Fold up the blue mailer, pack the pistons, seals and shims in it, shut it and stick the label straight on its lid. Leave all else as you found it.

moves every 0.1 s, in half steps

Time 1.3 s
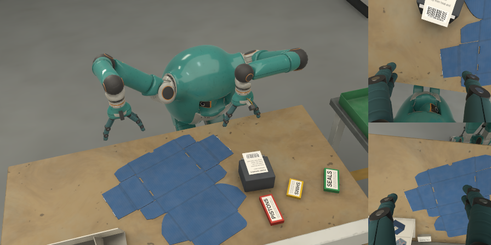C544 R426777529500600500593500538126t500425646i512574647m488574647e402743596 L545790556500600500407500462126t500575645i512426647m488426647e603748598

hold
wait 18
R500496500 L500496500
R499486502e505480506 L500486500e500502493
R499474502e508462510 L499472502e500496490
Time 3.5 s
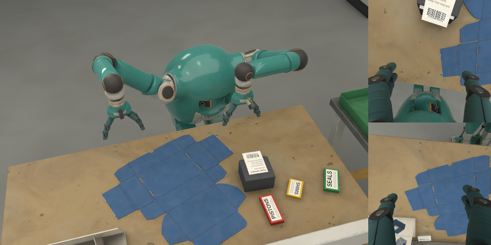C544 R426775529500600500593500538126t500425646i512574647m488574647e403742596 L545787556500600500407500462126t500575645i512426647m488426647e603749597

R500462503e508452510 L499462502e499484492
R500452500498500499500e509448509 L499452502498500499500e496476495
R500442500e511444508 L500444500e494468498
R499446502e510446507 L500446500e494464501
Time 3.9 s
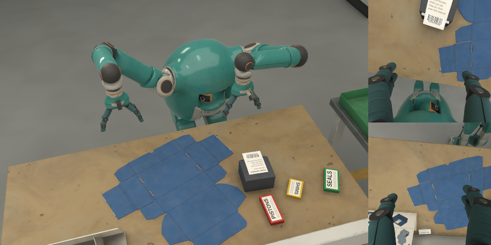C544 R426764529501600499593499538126t500425646i512574647m488574647e405730598 L544776556501600499407500462126t500575645i512426647m488426647e602743596

R499454502e505450506 L500454500e496464502
R500456500e504452505 L499456502e497464505
R500456500e501452506 L499456502e497462505
R500456503498500499500e500450507 L500456500498500499500e495460507
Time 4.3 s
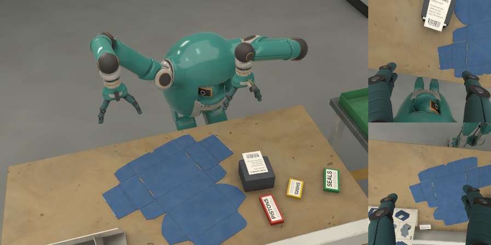C544 R426754529501600499593499538126t500425646i512574647m488574647e406720599 L544766556501600499407500462126t500575645i512426647m488426647e601735597

R500456503e500450507 L500456500e494458508
R499458502e503450507 L499458502e496458509
R500456500e504448505 L499456502e495458511
R500454500499500502500e504446505 L500454500e494456513
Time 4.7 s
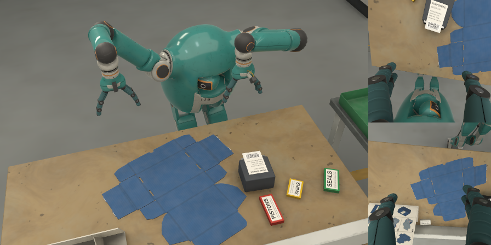C544 R426744530501600499593499538126t500425646i512574647m488574647e407708600 L544756556501600498407500462126t500575645i512426647m488426647e599726599

R500456500e504446508 L500456500e492456514
R500462500e505446506 L500462500e491460516
R501466498e508446506 L501468498e490464518
R502474497e512446504 L501476496502500501500e487468518
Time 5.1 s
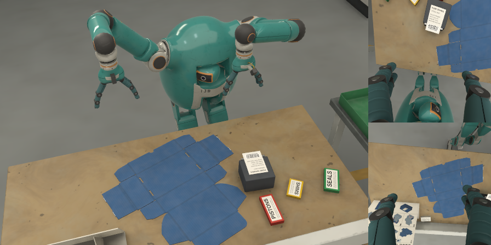C544 R426736530501600499593500538126t500425646i512574647m488574647e408696602 L544748556501600498407500463126t500575645i512426647m488426647e597717602

R502488494502500501500e516458499 L502490494e489482512
R503502492504500501500e515480493 L503504495502500501500
L502510497
hold
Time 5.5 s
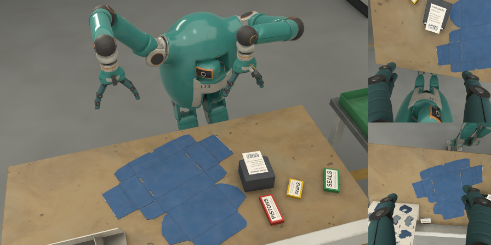C544 R426736528500600501593499537126t500425646i512574647m488574647e411691600 L545749555500600500407500462126t500575645i512426647m488426647e595715603

hold
L498494503500500500500
R499498502
hold
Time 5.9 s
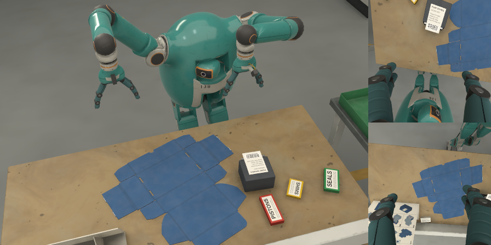C544 R426736529500600501593499537126t500425646i512574647m488574647e411691601 L545748556500600500407500462126t500575645i512426647m488426647e595715603

L494500501500502503500
L487502505503504509500
L480506508505504513500
L473508511506506519500e507506500
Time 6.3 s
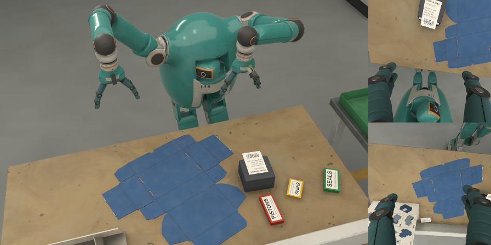C544 R426736529500600501593499537126t500425646i512574647m488574647e411691601 L541749557493600503407494465126t500575645i512426647m488426647e596717603

L466510513508508523500e509506501
L461508514511508527500e510512500
L454508517512506532500e511518498
L450502519511506537500e513518499
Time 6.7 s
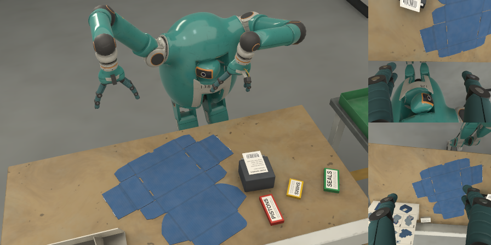C544 R426736529500600501593499537126t500425646i512574647m488574647e411691601 L531751560472595512408476469126t500575645i512426647m488426647e598719603

L446496521513506541500e514518500
L441492522517506546500e514524498
L441484522519504550500e517528497
L440470519519500553500e517526500
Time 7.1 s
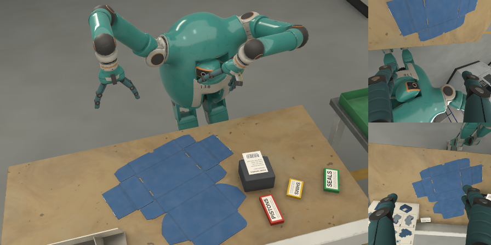C544 R426736529500600501593499537126t500425646i512574647m488574647e411691601 L518748565442578524420450468126t500575645i512426647m488426647e601724602

L443462516522496556500e519530501
L449450511523492558500e520532502
L457442499525486559500e520536502
L465436488528482561500e522538503
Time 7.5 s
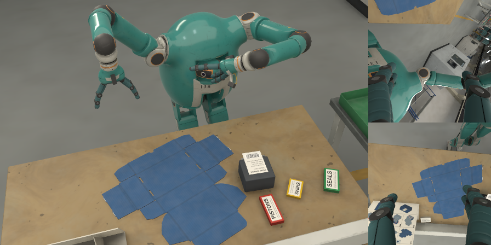C544 R426736529500600501593499537126t500425646i512574647m488574647e411691601 L506736566413541529450428452126t500575645i512426647m488426647e605731603

L477428474531478561500e521536505
L491432460536472560500e523540506
L506434443539468556500e521540508
L520444426543464554500e521542508
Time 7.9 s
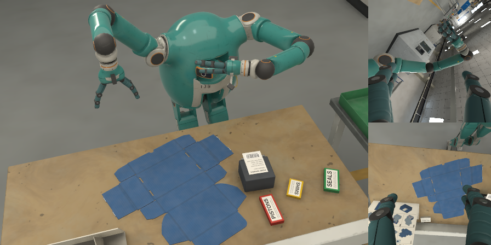C544 R426735529500600501593499537126t500425646i512574647m488574647e411691601 L504722558401499516489430429126t500575645i512426647m488426647e609738604

L533458414548462550500e523544509
L548480404551458545500e524544512
L558500396556456539500e521542515
L566528392562456533500e520542517
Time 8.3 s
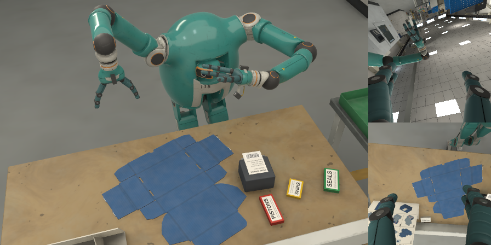C544 R426735529500600500593499537126t500425646i512574647m488574647e411691601 L516717533410466473538471412126t500575645i512426647m488426647e614747606

L574558391565458529500e519542515
L579590394571458520500e520542517
L581614405576458514500e519536518
L579630421576462507500
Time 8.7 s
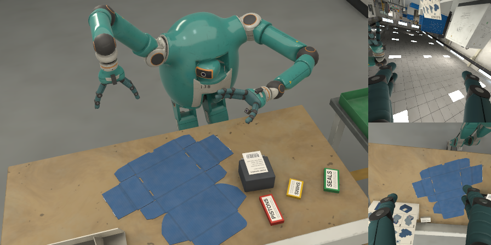C544 R426735529500600501593499537126t500425646i512574647m488574647e411691601 L534738510430481432564523427126t500575645i512426647m488426647e618755610

L574634442574466498500e514522515
L575630459571470493500e512516514
L575620477566474490500e510508510
L575606491561476486500e509498509
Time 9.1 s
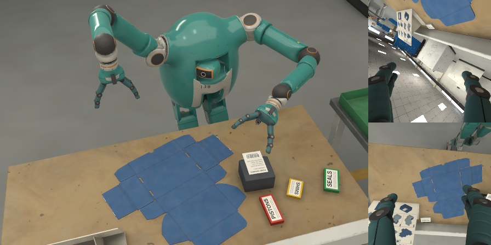C544 R426735529500600501593499537126t500425646i512574647m488574647e411691601 L550766502446523419579548462126t500575645i512426647m488426647e621759613

L574598503557478484500e505494506
L574582513554480482500e505488503
L574570523551482482500e505488503
L571562530547484484500e505488503
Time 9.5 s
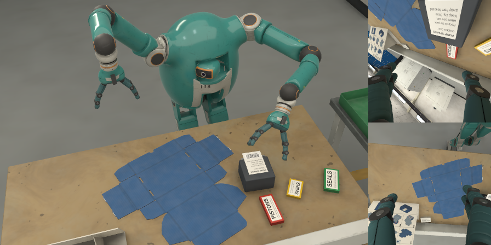C544 R426736529500600501593499537126t500425646i512574647m488574647e411691601 L567785506463559428588547493126t500575645i512426647m488426647e622757614

L567548537545484485500e503484502
L561544542545486485500e502486501
L557536544541488487500e502488501
L551526545537490489500e502488501
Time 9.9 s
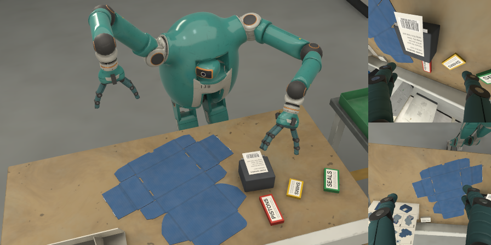C544 R426735529500600501593499537126t500425646i512574647m488574647e411691601 L580794516476581447592537516126t500575645i512426647m488426647e623755615

L547520548536490491500e502490501
L542518549535492492500e502492501
L536512547532494493500e502492501
L531506543527494492500e500492500
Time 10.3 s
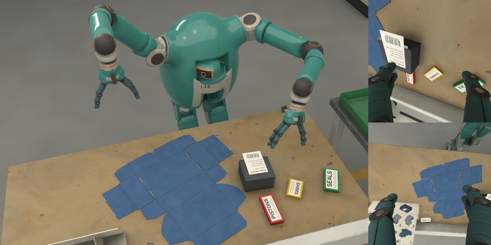C544 R426735529500600501593499537126t500425646i512574647m488574647e411691601 L589798527483593468592527529126t500575645i512426647m488426647e624753615

L527504538523496494500
L523500533521496498500
L518500530518496498500
L516500523514498498500
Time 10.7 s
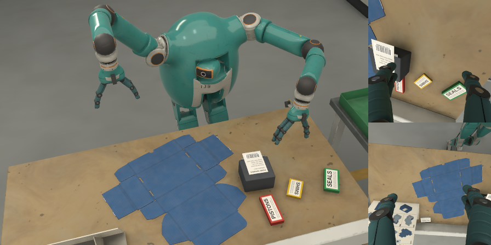C544 R426735529500600501593499537126t500425646i512574647m488574647e411691601 L593798534486597480592521534126t500575645i512426647m488426647e624751616

L512500518511500498500
L506500512508500499500
L503500507
hold
hold
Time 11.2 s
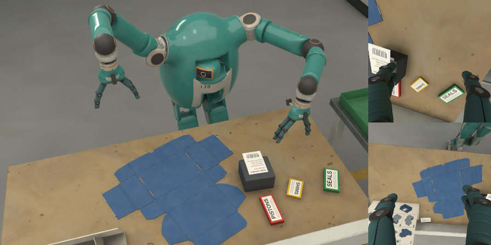C544 R426735529500600501593499537126t500425646i512574647m488574647e411691601 L595798537487598486592518536126t500575645i512426647m488426647e624751616

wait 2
R504504498498498496500
R509512494498494489500
R516518491497492483500e486512500
R522524486494492477500e483514500
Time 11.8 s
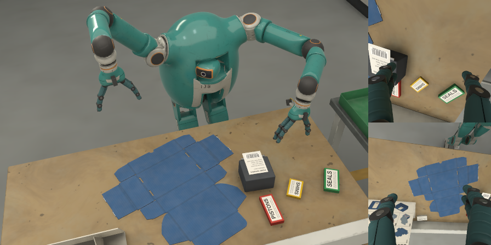C544 R428738528508600499591493541126t500425646i512574647m488574647e409692601 L595798537487598486592518536126t500575645i512426647m488426647e624751616

R530528485493490471500e474518499
R539530483492486463500e467524499
R547532482489486456500e462532498
R555534477487488452500e459540493
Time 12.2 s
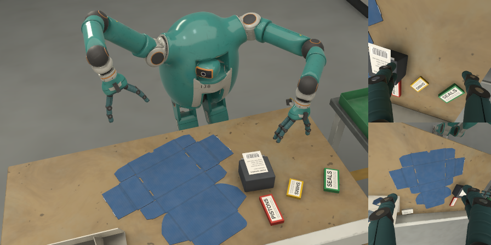C544 R436743524530595495584476548126t500425646i512574647m488574647e403698600 L595798537487598485592518536126t500575645i512426647m488426647e624751616

R564524474486490446500e457546492
R572516474482492441500e457550492
R575514472483496437500e458558487
R579504467485500434500e458566483
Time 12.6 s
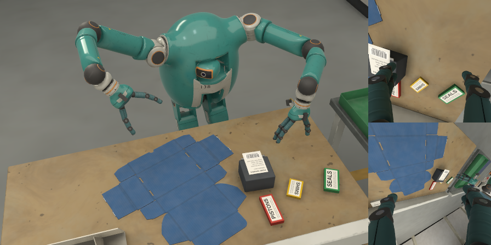C544 R453748518570570488562448558126t500425646i512574647m488574647e393708598 L595799537487598486592518536126t500575645i512426647m488426647e624751616

R578498464486506432500e462570478
R577498463490512434500e467578474
R575496462494518435500
R571498457499522438500
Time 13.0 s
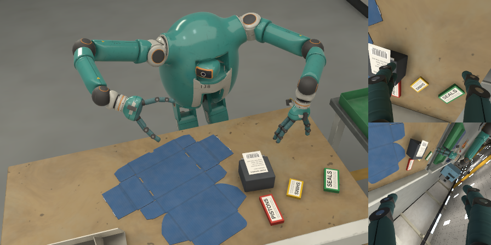C544 R470746510593528477536428559126t500425646i512574647m488574647e386725592 L595798537487598486592518536126t500575645i512426647m488426647e624751616

R565504453506526446500e490586462
R562514450513530453500e500578461
R563526449517532465500e511574456 Le502504501
R563542451522530476500e522572452
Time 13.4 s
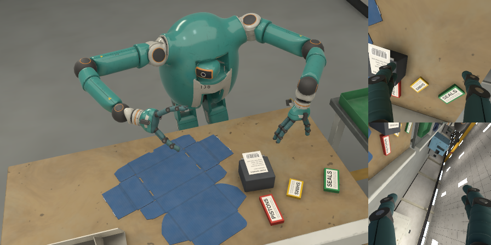C544 R484749499590499457521413546126t500425646i512574647m488574647e386742583 L595799537487598486592518536126t500575645i512426647m488426647e625751616

R571546462524526487500e530566450
R582568477528522498500e537562448
R594584495534516507500e545558446
R601580517535508517500e551546448
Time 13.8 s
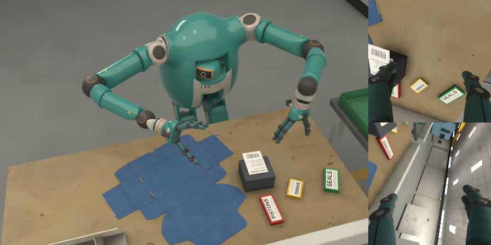C544 R501763493583507444523405523126t500425646i512574647m488574647e394756572 L595799537487598486592518536126t500575645i512426647m488426647e624751616

R602582532532500525500e558538448
R597588543530494533500e564530450
R584580544526492540500e568518452
R567570537520490545500e567508456
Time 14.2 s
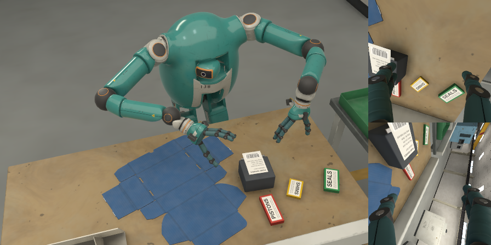C544 R522781502579537451544410504126t500425646i512574647m488574647e408763561 L595798537487598485592518536126t500575645i512426647m488426647e624751616

R551564531516488547500e567504459
R538550526513486548500e567494464
R529544528511482547500e565490467
R523532530510480546500e564486471
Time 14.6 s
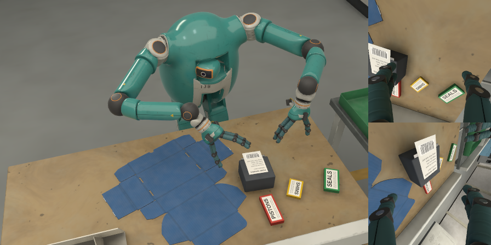C544 R531794509566567465572431502126t500425646i512574647m488574647e422762553 L595798537487598486592518536126t500575645i512426647m488426647e624751616

R518526537511478544500e562484475
R513518541510476541500e559480478
R507516542510474538500e556482483
R506506541508474535500e554480486
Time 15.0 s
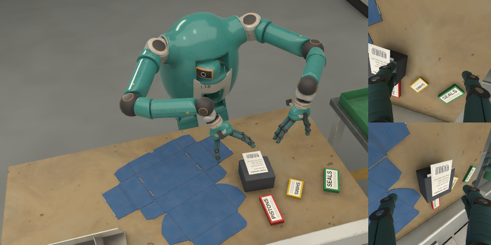C544 R534799518547586481588455513126t500425646i512574647m488574647e435759548 L595798537487598486592518536126t500575645i512426647m488426647e624751616

R503500538507476532500e548480490
R499500536507478529500
R498496530507480525500
R498496528507482522500
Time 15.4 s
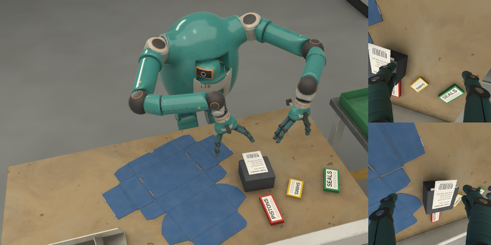C544 R533799527529595493592474527126t500425646i512574647m488574647e444755547 L595798537487598486592518536126t500575645i512426647m488426647e624751616

R498494523505484518500
R499494516504488512500
R498496510501492508500
R498498506
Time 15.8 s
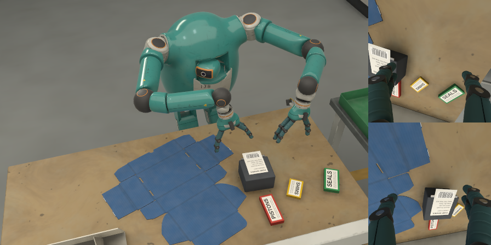C544 R533798530521598498592481535126t500425646i512574647m488574647e449752546 L595798537487598486592518536126t500575645i512426647m488426647e624751616

R499498502502500501500
R500500500
R500500500500500500500
hold
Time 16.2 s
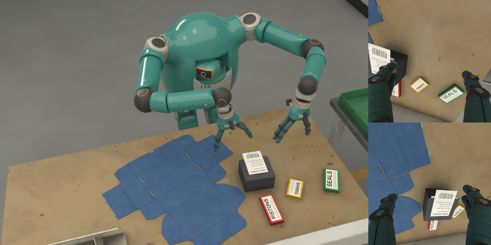C544 R533798531519598498592483536126t500425646i512574647m488574647e449752546 L595798537487598486592518536126t500575645i512426647m488426647e624751616

Rt500505500i500495500m500495500 Lt500495500i500505500m500505500
Rt500512500i500488500m500488500 Lt500488500i500512500m500512500
R501500498 Lt500488500i500512500m500512500
Rt500510499i500489499m500489499 Lt500490500i500511500m500511500
